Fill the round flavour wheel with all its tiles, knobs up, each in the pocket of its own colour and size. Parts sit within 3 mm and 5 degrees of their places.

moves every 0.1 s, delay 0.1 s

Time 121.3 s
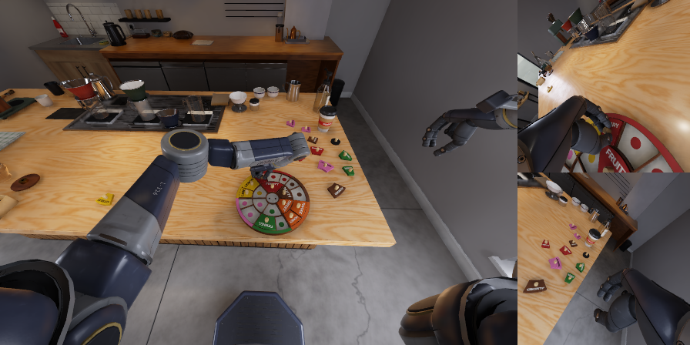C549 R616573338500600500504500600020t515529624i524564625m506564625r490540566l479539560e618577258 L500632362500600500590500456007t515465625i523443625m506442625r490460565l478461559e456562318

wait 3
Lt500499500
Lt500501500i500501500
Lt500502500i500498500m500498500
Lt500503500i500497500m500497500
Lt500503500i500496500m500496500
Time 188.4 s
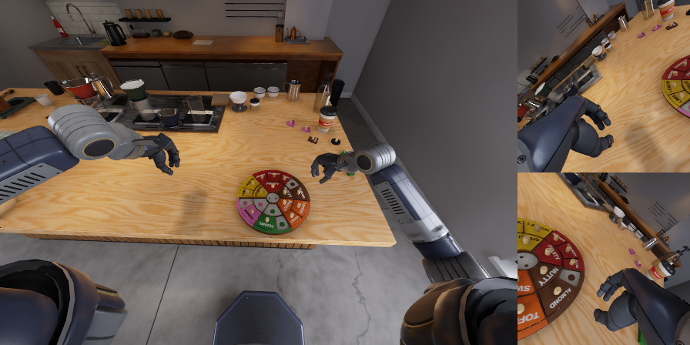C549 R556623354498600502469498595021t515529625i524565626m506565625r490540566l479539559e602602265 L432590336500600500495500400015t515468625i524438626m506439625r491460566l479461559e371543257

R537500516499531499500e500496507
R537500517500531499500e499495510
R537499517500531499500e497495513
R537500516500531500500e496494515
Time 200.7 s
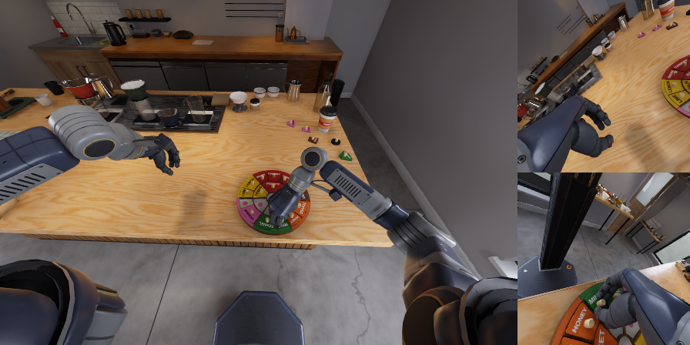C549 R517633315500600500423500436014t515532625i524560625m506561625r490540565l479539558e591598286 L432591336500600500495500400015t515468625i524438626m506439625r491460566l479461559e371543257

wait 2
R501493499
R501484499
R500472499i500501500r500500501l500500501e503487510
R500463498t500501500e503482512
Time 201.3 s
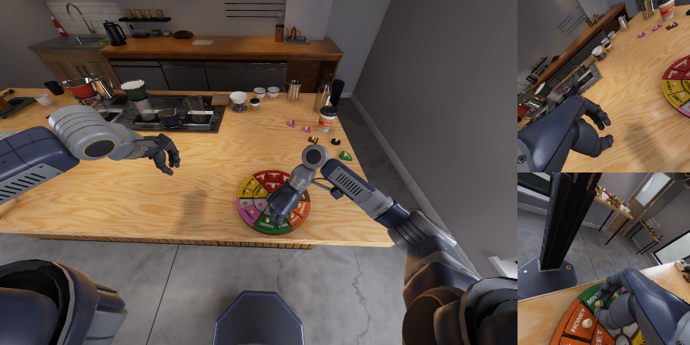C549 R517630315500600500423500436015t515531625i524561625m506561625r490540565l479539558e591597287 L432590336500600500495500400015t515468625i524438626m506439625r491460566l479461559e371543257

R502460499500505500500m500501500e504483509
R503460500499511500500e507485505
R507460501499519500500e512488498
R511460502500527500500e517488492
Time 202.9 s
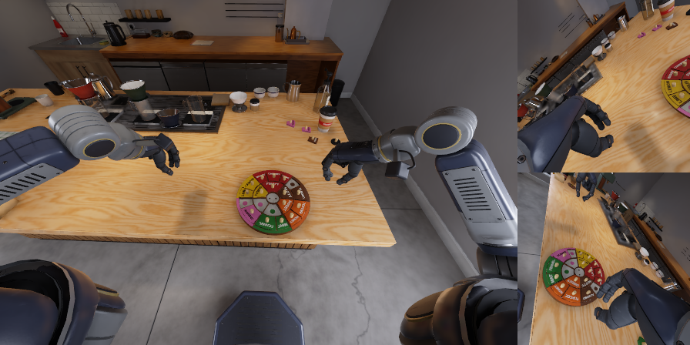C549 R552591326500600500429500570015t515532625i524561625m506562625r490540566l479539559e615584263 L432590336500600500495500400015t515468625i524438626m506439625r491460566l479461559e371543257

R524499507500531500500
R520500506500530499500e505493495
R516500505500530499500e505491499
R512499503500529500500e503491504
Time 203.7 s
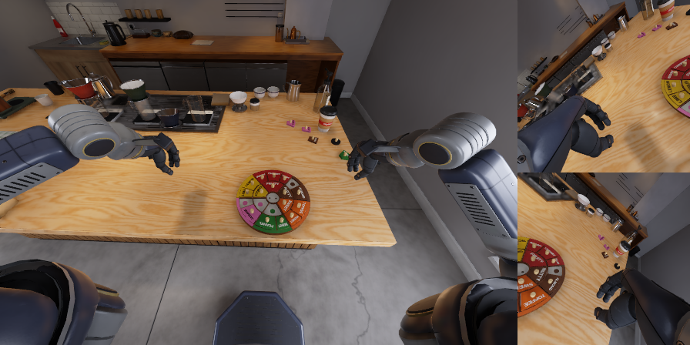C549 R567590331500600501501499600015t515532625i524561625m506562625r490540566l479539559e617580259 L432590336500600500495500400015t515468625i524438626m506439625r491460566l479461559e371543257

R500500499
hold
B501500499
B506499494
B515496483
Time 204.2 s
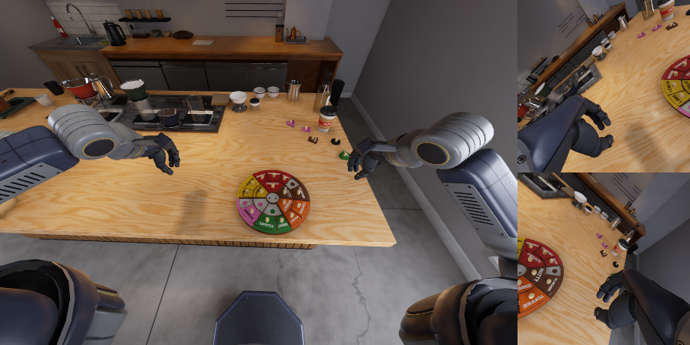C549 R567590331500600501503500600015t515532625i524561625m506562625r490540566l479539559e617579260 L432590336500600500495500400015t515468625i524438626m506439625r491460566l479461559e371543257

B526492470
B536489460
B544487452
B549485445
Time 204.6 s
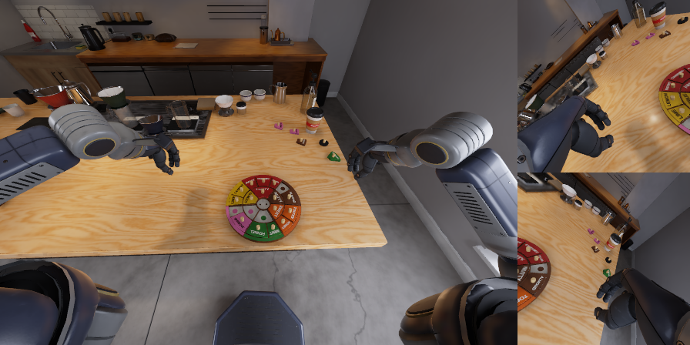C549 R568590332500600501503499600015t515532625i524561625m506562625r490540566l479539559e618580261 L432590337501600501495501400015t515468625i524438626m506439625r491460566l479461559e372543259

B551484442
B551484442
B549485444
B544486448
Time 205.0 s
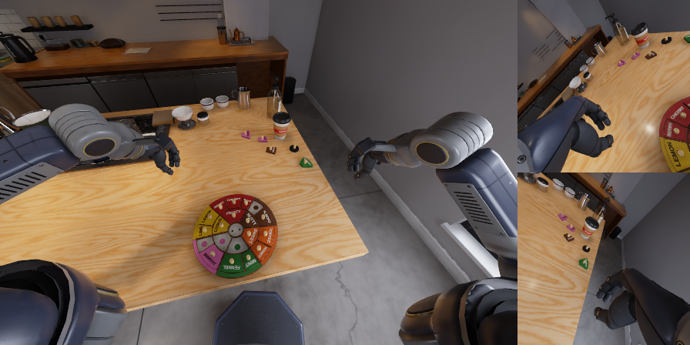C549 R567590331500600500503500600015t515532625i524561625m506562625r490540566l479539559e618579259 L432590336500600500494500400015t515468625i524438626m506438625r491460566l479461559e371543257

B538488456
B530491466
B520495477
B510498489
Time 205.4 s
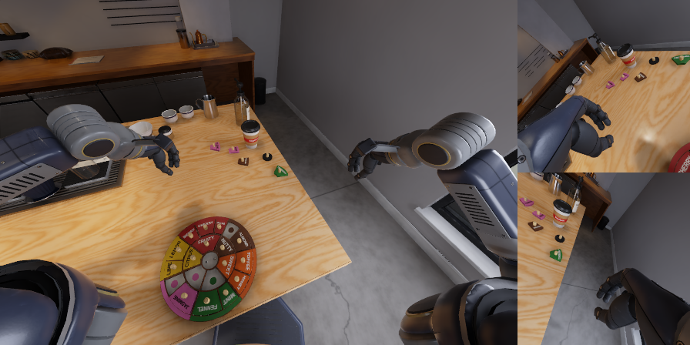C550 R567591330499600500503500600015t515532625i524561625m506562625r490540566l479539559e617579258 L432590336500600500494500400015t515468625i524438626m506438625r491460566l479461559e370543255

hold
hold
hold
hold
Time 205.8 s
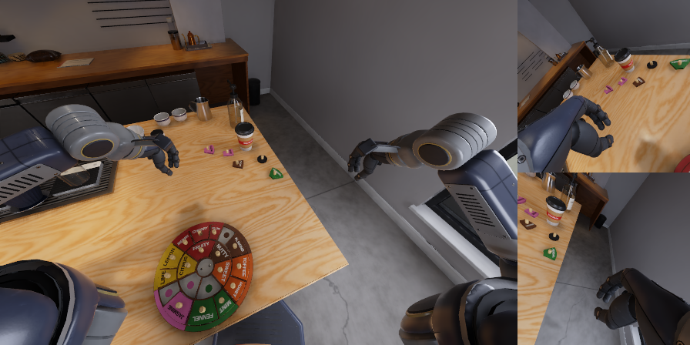C549 R567590330500600501503499600015t515532625i524561625m506562625r490540566l479539559e618579259 L432590336500600500495500400015t515468625i524438626m506439625r491460566l479461559e371543257

hold
hold
hold
hold
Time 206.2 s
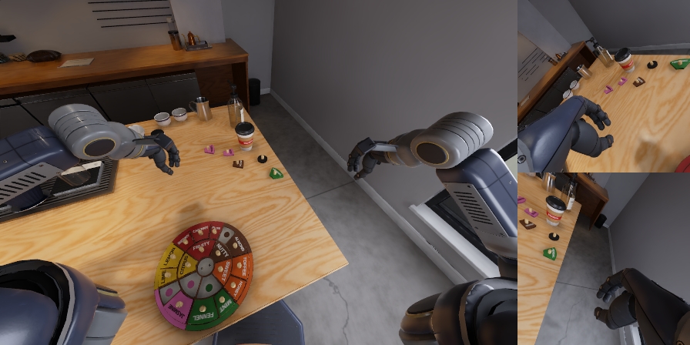C549 R567591331500600500503500600015t515532625i524561625m506562625r490540566l479539559e617579259 L432590336500600500494500400015t515468625i524438626m506438625r491460566l479461559e371543257

hold
hold
hold
hold
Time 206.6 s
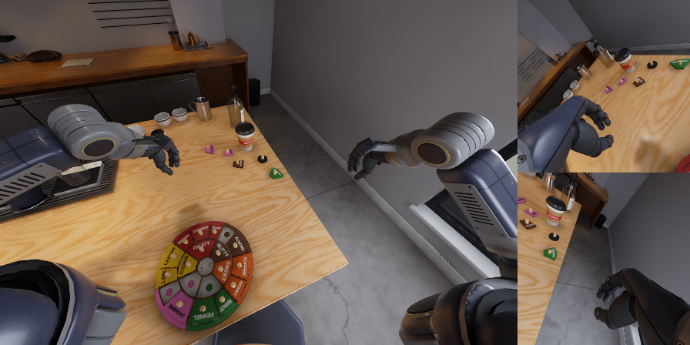C549 R567590331500600501503499600015t515532625i524561625m506562625r490540566l479539559e618579260 L432590336500600500495500400015t515468625i524438626m506439625r491460566l479461559e371543257

hold
R494501504t500497499i500503500m500503500 L493499495500505500500
R487503511 L484499491500511500500
R475506522t500497500 L470500485500518500500
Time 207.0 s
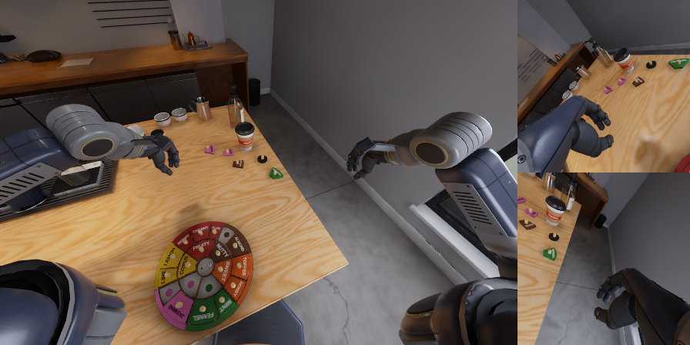C549 R566591332500600500502500600016t515532625i524562625m506562625r490540566l479539559e617579261 L431590336500600500491500400015t515468625i524438626m506439625r491460566l479461559e370544255

R465511531 L457500479500524500500
R460516535e479496543 L452500477500526500500
R460520536500501500500e475498541 L452500477500527500500
R461525536e472502537 L454500477500528500500
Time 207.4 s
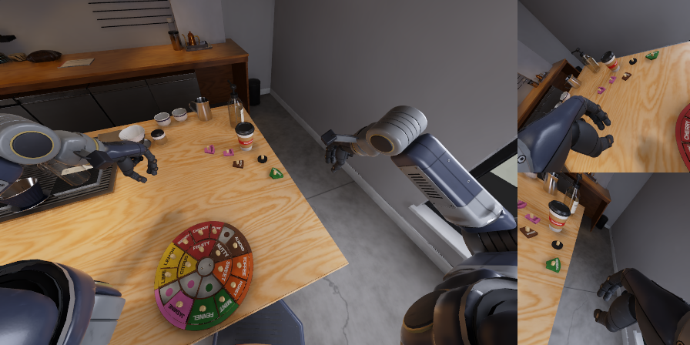C549 R553596345500600500502500600021t515529624i524564625m506565625r490540566l479539559e611578277 L414590328500600500460500408015t515468625i524438626m506439625r491460566l479461559e369557237

R461528537e469505534 L455500477500528500500
R461530537501501500500e467506531 L455500477500528501500
R461530536e464506529 L457500478500526501500
R461529536e462505527 L469499484500520501500
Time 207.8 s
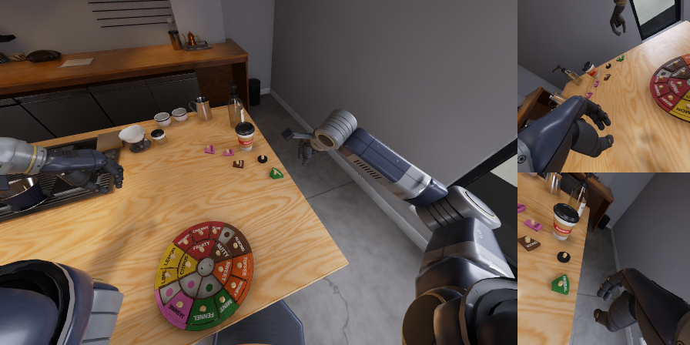C549 R535608362500600499504501600021t515529624i524564625m506565625r490540566l479539559e597579293 L393590318501600500426501433015t515468625i524438626m506439625r491460566l479461559e371565230

R461529536e459504525 L483499490499513501500
R462526536501501500500e456501523 L494499495499506501500
R463523536e453498521
R464518535e452496518
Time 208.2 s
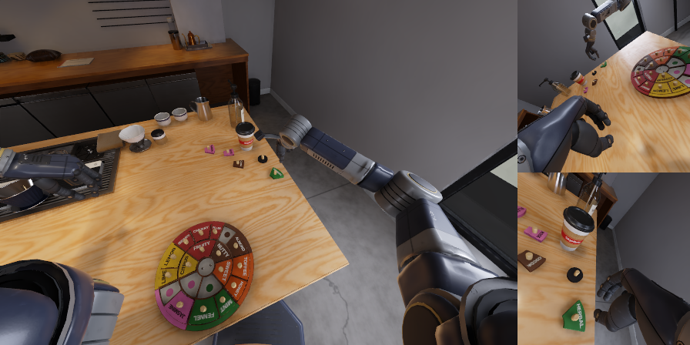C549 R518620379501600499504501600021t515529625i524564625m506565625r490540566l479539559e579580304 L384590314501600500414501449015t515468625i524438626m506439625r491460566l479461559e371564232

R466513532e452494514
R476507522
R487503512501501501500
R496501505
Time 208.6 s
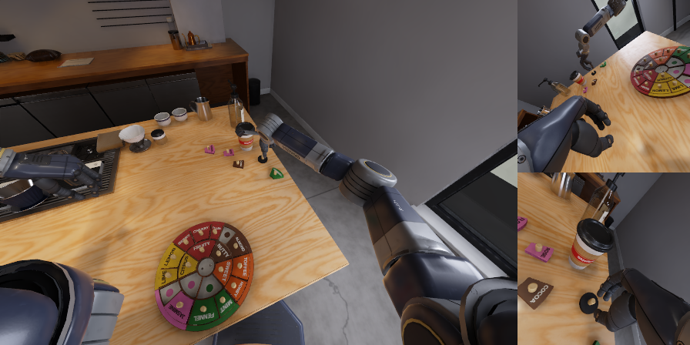C549 R503627392501600499505500600021t515529625i524564625m506565625r490540566l479539559e560577311 L384591313501600500414500450015t515468625i524438626m506439625r491460566l479461559e371564232

hold
hold
hold
hold
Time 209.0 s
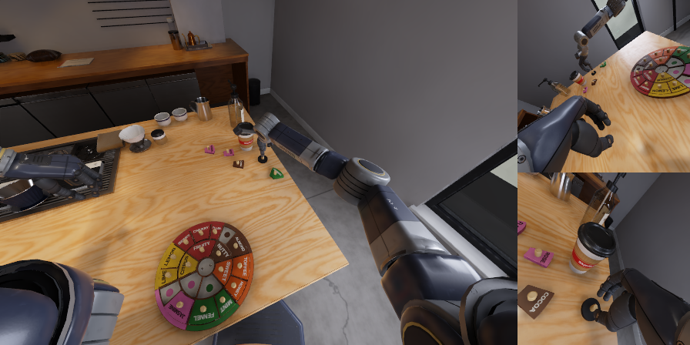C549 R502627394500600500505500600021t515529625i524564625m506565625r490540566l479539559e557577311 L384590313500600500414500449015t515468625i524438626m506438625r491460566l479461559e371564232

hold
hold
hold
L503499499
L503499499
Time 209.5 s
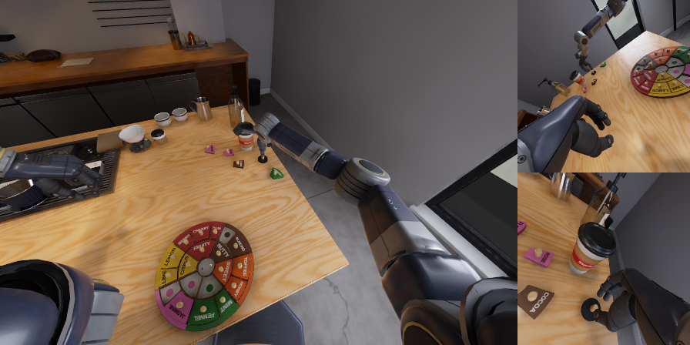C549 R502627394500600500505500600021t515529625i524564625m506565625r490540566l479539559e557577311 L384590313501600500414500449015t515468625i524438626m506438625r491460566l479461559e371564232

hold
hold
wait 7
R501502498
R501504498
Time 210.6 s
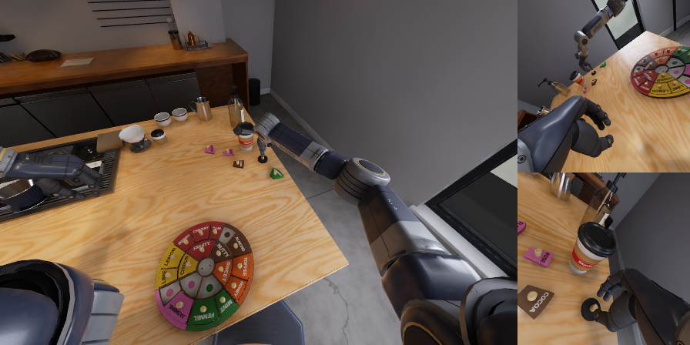C549 R502627394500600500505500600021t515529625i524564625m506565625r490540566l479539559e557577311 L385590314501600500414500449015t515468625i524438626m506439625r491460566l479461559e371564232

R502508498
R502510497
R501511498
R501509499
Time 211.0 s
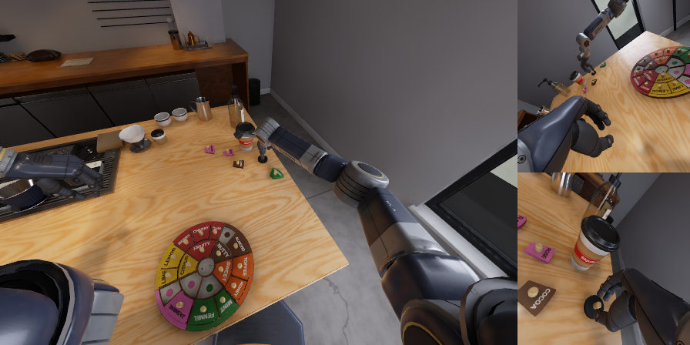C549 R502632393500600500505500600021t515529625i524564625m506565625r490540566l479539559e557579311 L385590314501600500414500449015t515468625i524438626m506439625r491460566l479461559e371564232

R501507498
R501504499
R501501499
hold
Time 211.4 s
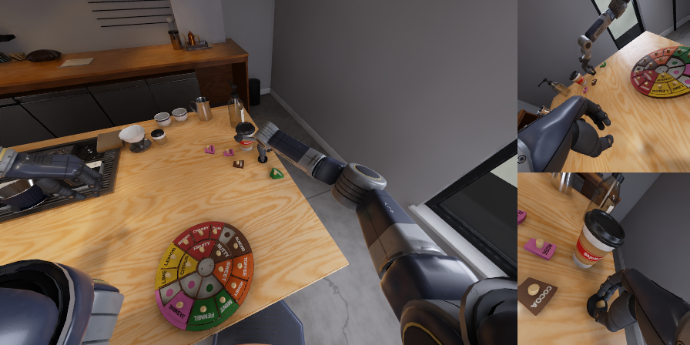C549 R502635393500600500505500600021t515529624i524564625m506565625r490540566l479539559e557581310 L385590314500600500414500449015t515468625i524438626m506438625r491460566l479461559e371564232

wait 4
R502499499
hold
hold
hold
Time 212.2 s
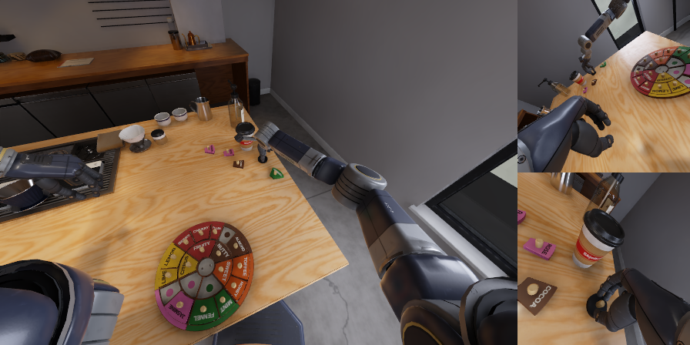C549 R502635393500600500505500600021t515529625i524564625m506565625r490540566l479539559e557581310 L385590314501600500414500449015t515468625i524438626m506438625r491460566l479461559e371564232

Rt500506500i500496500m500495500
hold
Rt500506500i500496500
Rt500505500i499496500m500495500
Rt500505500i500496500m500495500
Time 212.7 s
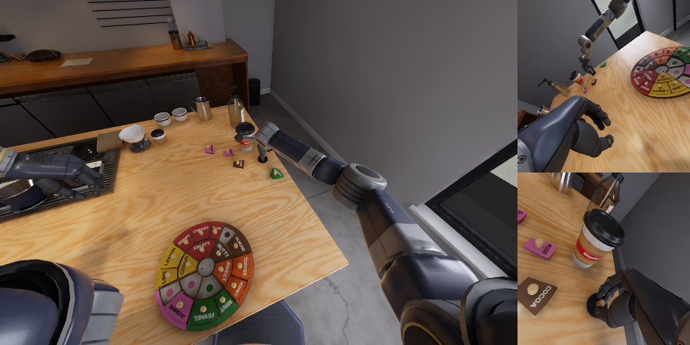C549 R502635393500600500505500600011t515535625i524560625m506560625r490540566l479539559e557581310 L385590314501600500414500449015t515468625i524438626m506439625r491460566l479461559e371564232

Rt500505500i500496500m500495500
Rt500501500i500499500m500499500
Rt500502499i499500500
R501498499r500500499l500500499
R501495499m500499499
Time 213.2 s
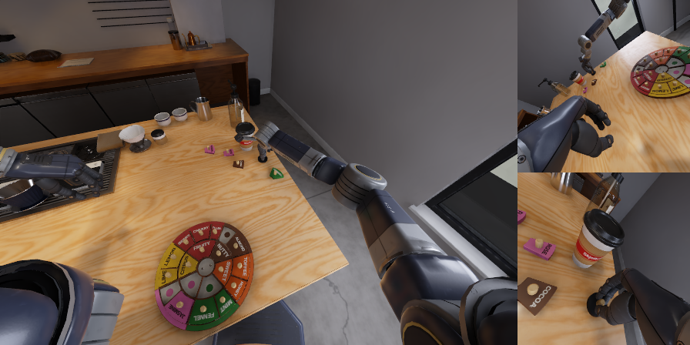C549 R502634393500600500505500600007t515536625i524558626m507558626r490540566l479539559e557581310 L385590314500600500414500449015t515468625i524438626m506439625r491460566l479461559e371564232

R501489498
R501483498
R501480498
R501479499e501488504
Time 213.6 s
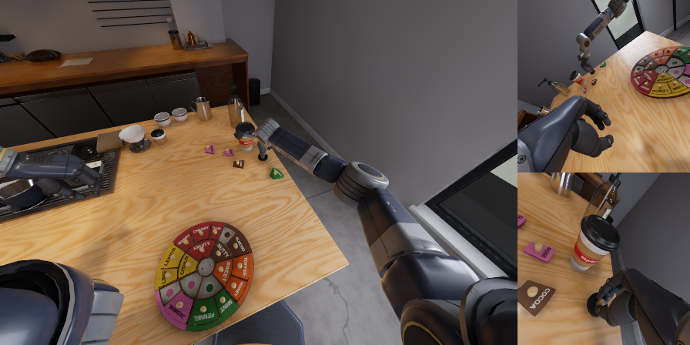C549 R502630393500600500506500600007t515537625i523558626m507558625r490540565l478539558e557579311 L385590314501600500414500449015t515468625i524438626m506438625r491460566l479461559e371564232

R501481499
R501487499
R501493499
hold
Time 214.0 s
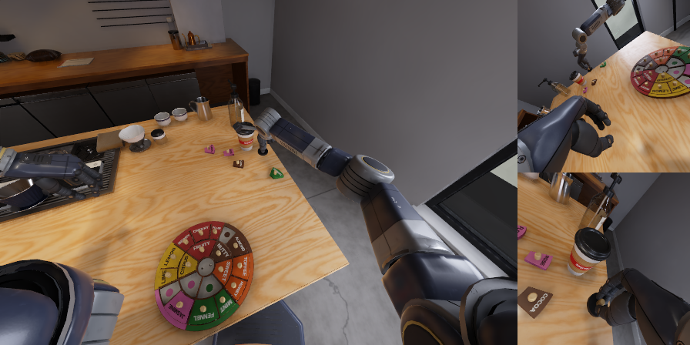C549 R502622393500600500506500600007t515537625i523558626m507558625r490540565l478539558e558575312 L385590314501600500414500449015t515468625i524438626m506439625r491460566l479461559e371564232

hold
hold
R498498491500495500500
R495498482500489500500
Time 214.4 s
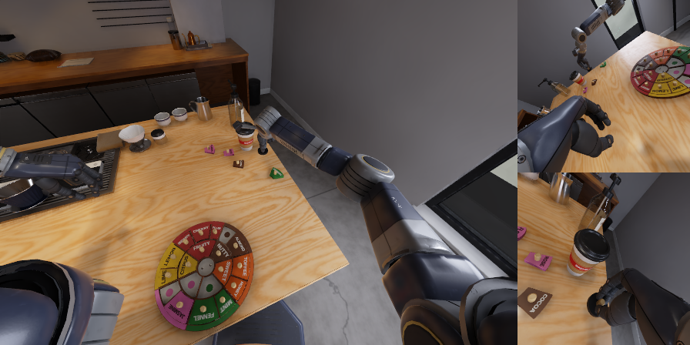C549 R502622393500600500504500600007t515537625i523558626m507558625r490540565l478539558e558575312 L385590314501600500414500449015t515468625i524438626m506439625r491460566l479461559e371564232

R490498467500479500500 L502499498
R484499454500471500500e528512490
R481499448500468500500e526511489
R480499445499467500500e522510489
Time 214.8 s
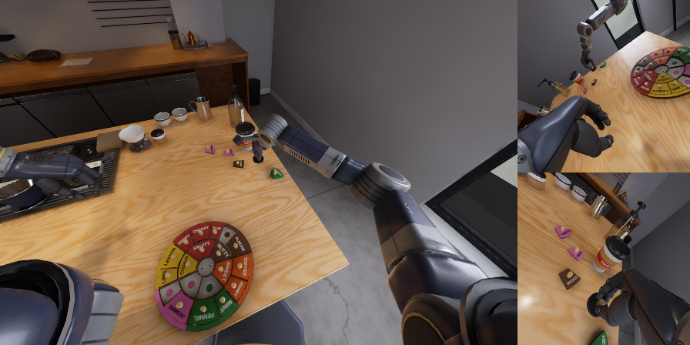C549 R496621377501600501470500595007t515537625i523558626m507558625r490540565l478539558e568579309 L385590313501600500414500449015t515468625i524438626m506438625r491460566l479461559e371564232

R480500444499467501500e517508491
R479500445499467501500
R480500445499467500500
R480500445500467500500
